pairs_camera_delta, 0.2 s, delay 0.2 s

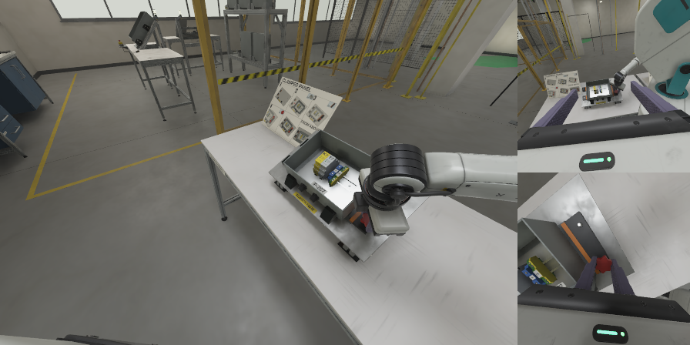R 292 126 456, 36 50 79, -6 85 -52, 34. L -200 -84 36, 84 -10 54, 50 57 -66, 128. Base. Camera 546, 0 -73 -68

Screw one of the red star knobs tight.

R: position x=+0 y=-1 z=+1 rotation rx=+18.1 ry=+24.3 rz=+39.2 grip=-33 | L: position x=+0 y=+0 z=+0 | base forward=+0 left=+0 turn_left=+0.0
